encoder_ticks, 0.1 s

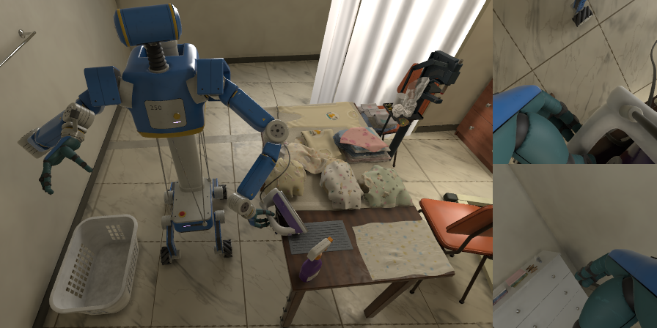R joints 35 61 -10 143 27 -97 139, 547 -230 1214, 80 47 -37, 47 -88 -10, 96, tips 15 -12 123, 21 106 124, 4 106 125. L joints 45 56 -73 89 49 -89 -32, 478 409 778, -12 92 -37, -9 36 93, 26, tips 16 -27 124, 21 -67 126, 4 -69 125. Torso joints 629. Base. Camera 1131 221 1837, -68 9 -73, 12 99 0
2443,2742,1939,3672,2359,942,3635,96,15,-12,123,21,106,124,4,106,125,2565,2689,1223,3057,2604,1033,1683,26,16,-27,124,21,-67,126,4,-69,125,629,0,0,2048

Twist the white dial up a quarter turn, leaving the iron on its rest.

2440,2743,1942,3673,2360,943,3635,96,15,-12,123,21,106,124,4,106,125,2565,2689,1223,3059,2604,1031,1684,7,20,-67,104,20,-37,112,5,-53,118,629,0,0,2048
